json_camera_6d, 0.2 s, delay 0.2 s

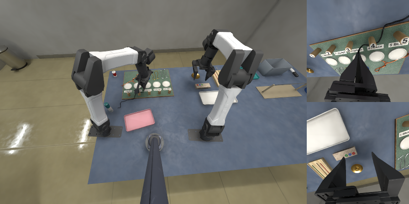R 314 -154 684, -4 55 84, -100 -6 -1, 75. L -62 -96 698, 12 38 92, -92 -30 24, 2. Camera 620, 0 -51 -86
{"right": {"position": [0.314, -0.154, 0.684], "rotation": [-0.041, 0.836, -0.547, -0.998, -0.055, -0.010], "gripper": 0.075}, "left": {"position": [-0.062, -0.096, 0.698], "rotation": [-0.367, 0.877, -0.311, -0.922, -0.300, 0.245], "gripper": 0.002}}

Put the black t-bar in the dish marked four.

{"right": {"position": [0.314, -0.154, 0.684], "rotation": [-0.041, 0.836, -0.547, -0.998, -0.055, -0.010], "gripper": 0.075}, "left": {"position": [-0.087, -0.062, 0.685], "rotation": [-0.381, 0.843, -0.380, -0.922, -0.314, 0.228], "gripper": 0.000}}
